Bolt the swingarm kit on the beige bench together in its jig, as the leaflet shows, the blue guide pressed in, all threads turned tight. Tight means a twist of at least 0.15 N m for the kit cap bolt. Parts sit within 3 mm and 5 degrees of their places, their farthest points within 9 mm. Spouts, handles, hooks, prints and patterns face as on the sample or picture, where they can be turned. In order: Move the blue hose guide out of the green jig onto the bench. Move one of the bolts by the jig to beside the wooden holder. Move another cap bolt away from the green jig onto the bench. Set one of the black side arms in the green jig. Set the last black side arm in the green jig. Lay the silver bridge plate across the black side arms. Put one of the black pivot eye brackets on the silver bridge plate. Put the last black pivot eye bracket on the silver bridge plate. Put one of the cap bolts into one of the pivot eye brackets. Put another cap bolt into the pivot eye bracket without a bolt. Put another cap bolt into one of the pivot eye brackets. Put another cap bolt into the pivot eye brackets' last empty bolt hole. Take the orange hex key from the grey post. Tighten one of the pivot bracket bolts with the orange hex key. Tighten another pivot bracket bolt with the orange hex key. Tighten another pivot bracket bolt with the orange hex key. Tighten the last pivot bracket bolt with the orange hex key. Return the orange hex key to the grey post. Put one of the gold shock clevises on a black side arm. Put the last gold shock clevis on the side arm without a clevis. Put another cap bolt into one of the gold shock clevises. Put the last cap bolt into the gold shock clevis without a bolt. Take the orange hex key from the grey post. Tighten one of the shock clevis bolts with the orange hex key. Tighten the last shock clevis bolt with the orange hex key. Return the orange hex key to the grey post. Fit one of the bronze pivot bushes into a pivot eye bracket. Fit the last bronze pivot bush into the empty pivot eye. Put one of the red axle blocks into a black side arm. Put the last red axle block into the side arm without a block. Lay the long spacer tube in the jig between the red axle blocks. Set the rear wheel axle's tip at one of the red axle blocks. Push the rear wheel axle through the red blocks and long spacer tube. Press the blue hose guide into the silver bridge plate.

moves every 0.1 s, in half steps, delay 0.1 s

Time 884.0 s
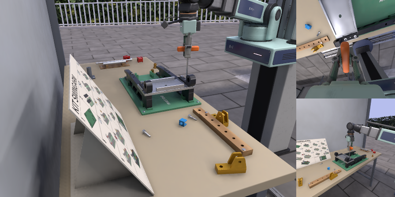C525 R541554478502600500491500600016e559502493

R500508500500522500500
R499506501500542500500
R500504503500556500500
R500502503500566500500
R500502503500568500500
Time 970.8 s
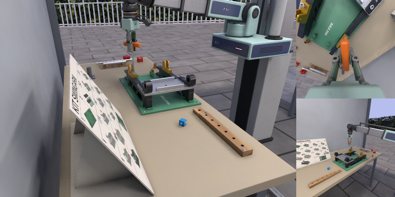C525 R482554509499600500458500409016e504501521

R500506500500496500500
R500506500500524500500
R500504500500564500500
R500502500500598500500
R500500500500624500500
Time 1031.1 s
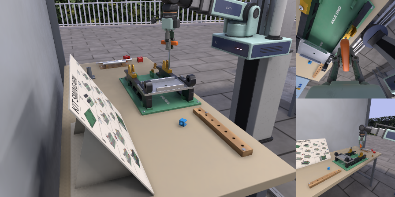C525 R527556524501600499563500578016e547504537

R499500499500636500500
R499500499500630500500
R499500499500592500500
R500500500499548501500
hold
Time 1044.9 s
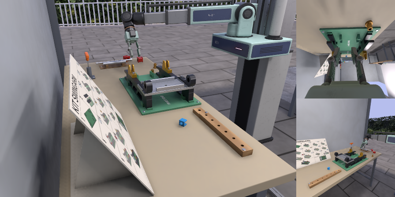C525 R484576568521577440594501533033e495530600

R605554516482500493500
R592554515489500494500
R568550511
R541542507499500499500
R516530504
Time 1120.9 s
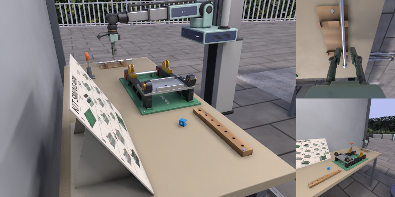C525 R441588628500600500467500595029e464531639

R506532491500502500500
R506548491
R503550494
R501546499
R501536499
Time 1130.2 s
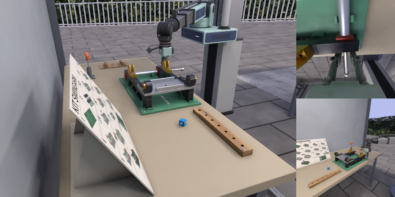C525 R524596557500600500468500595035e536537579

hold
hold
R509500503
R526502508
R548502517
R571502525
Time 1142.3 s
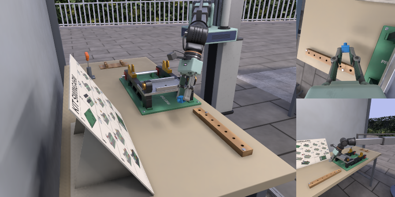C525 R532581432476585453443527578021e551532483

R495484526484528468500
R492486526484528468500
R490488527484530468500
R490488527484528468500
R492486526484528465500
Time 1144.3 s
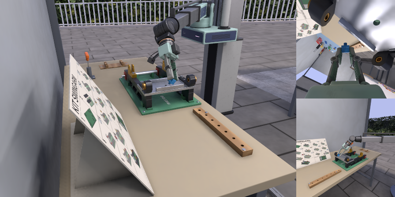C525 R524571456512568428564551558021e527532520

R489496531495522459500
R488496533497520458500
R489496534497520458500
R489498534497520458500
R486500537498520456500
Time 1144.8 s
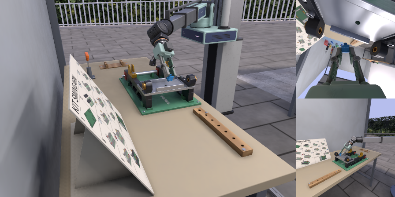C525 R522570463520560423585529545021e521535530

R486506540500518458500
R485520544500514463500
R483534545500510472500
R486540534500506483500
R493538518
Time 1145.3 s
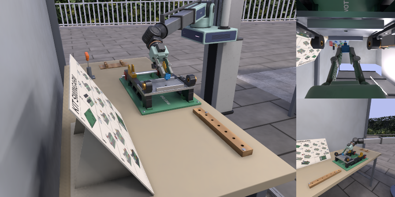C525 R519573472527553419594503533021e516541540

R499526507
hold
R500502500
hold
hold
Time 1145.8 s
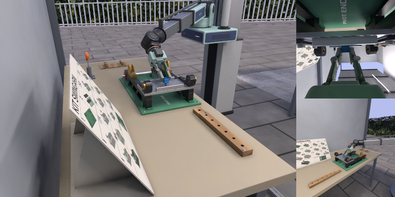C525 R518578475528552419595500532021e514546542

R500504500497502500500
R500508497496502499500
R500514497
R501514499
R500514500
R500516500
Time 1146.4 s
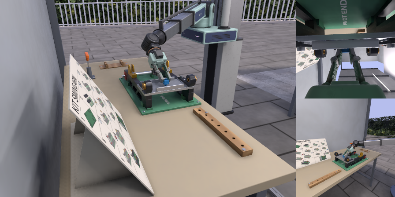C525 R518580474527550418595500531021e515548543

hold
hold
hold
R501510499
R500518500
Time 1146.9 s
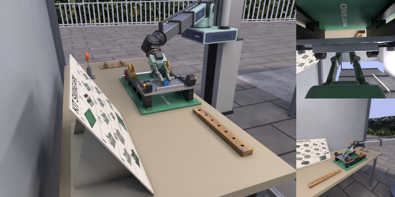C525 R518581474527550418595500531021e515549543

R500524500
R501528499
R501530499
hold
hold
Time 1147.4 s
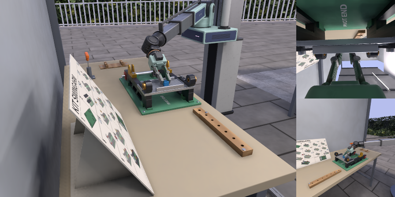C525 R518581474527548417595500531021e515551543

R500518497
R500508497
R501500499
R501496499
hold
hold
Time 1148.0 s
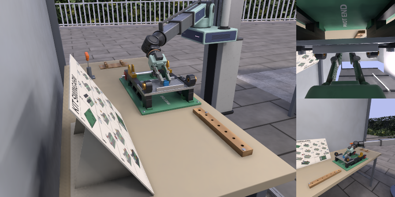C525 R518581474527549417595500531021e515550543

R501496499500498500511
hold
hold
R500498500
R499498501
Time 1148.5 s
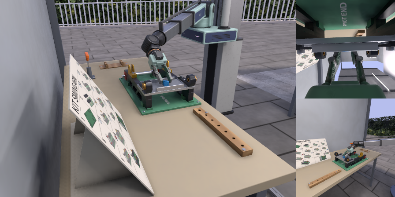C525 R519581474527550418595500532032e515549543

R496486510
R494470517501500501500
R490448527506500503500
R489432534513500504500
R488420535523500508500
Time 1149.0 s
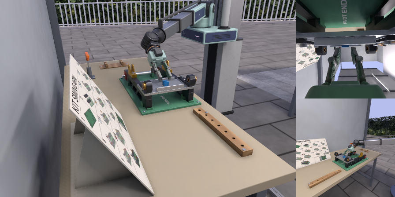C525 R518577477527551418595500532032e514545545

R488418535533500510500
R488420533538502512500
R489424531540502514500
R490430530541500515500
R490436527540500514500
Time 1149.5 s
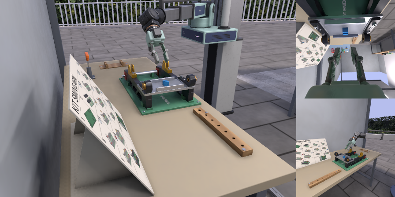C525 R515559484522570432595500531032e514520545

R489448526535500512500
R489464526530500510500
R493490518520500505500
R497510509
R500518503
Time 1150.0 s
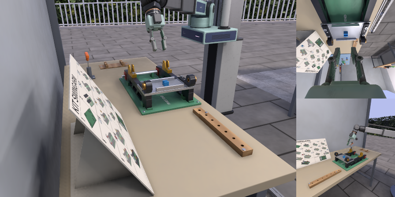C525 R513549490516586451595500531032e515503539

hold
hold
hold
hold
hold
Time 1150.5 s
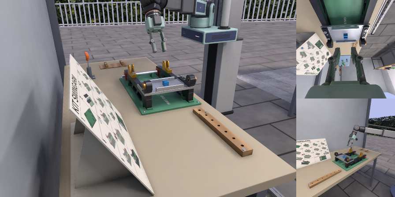C525 R513551490516587453595500531032e515505539

hold
hold
hold
hold
hold
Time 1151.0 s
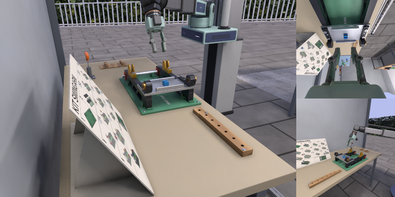C525 R513551490516587452595500531032e515505539

done
